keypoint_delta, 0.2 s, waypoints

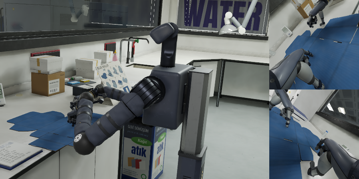R -335 601 1813, -37 88 -29, -70 -47 -54, 27, tips 16 18 107, 16 76 108, 6 44 74, -10 40 66, -22 39 60. L -275 610 1564, -1 100 1, 64 1 -77, 72, tips 15 14 122, 15 -103 124, 6 -44 75, -10 -40 66, -22 -39 60. Base. Camera 622, 1 23 97, 100 -6 0

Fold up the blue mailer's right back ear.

R498504496497498498503502502t500500500i500501500m500500501r501500500l500500500 L517505494457506523483490493t500494501i501512503m500500500r500500501l500500500 B500500500
